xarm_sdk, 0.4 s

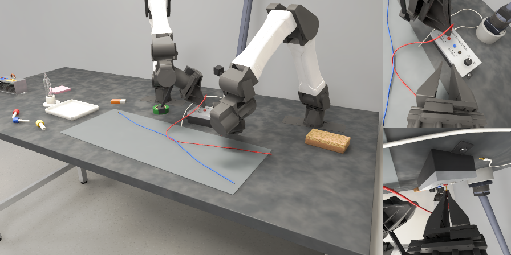R 192 -57 64, -48 71 -52, -83 -56 1, 4. L 262 29 82, -55 -57 -61, -71 71 -3, 22. Camera 1111 371 445, -81 -41 -42, -45 89 -2
right.set_servo_cartesian([192.0, -57.4, 63.8, 179.3, 58.7, -56.6])
right.set_gripper_position(41)
left.set_servo_cartesian([261.8, 28.7, 81.7, -177.5, -52.2, -137.0])
left.set_gripper_position(246)

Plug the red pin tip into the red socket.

right.set_servo_cartesian([192.0, -57.4, 61.0, 179.4, 58.7, -56.0])
right.set_gripper_position(0)
left.set_servo_cartesian([261.8, 28.6, 81.9, -177.4, -52.0, -137.1])
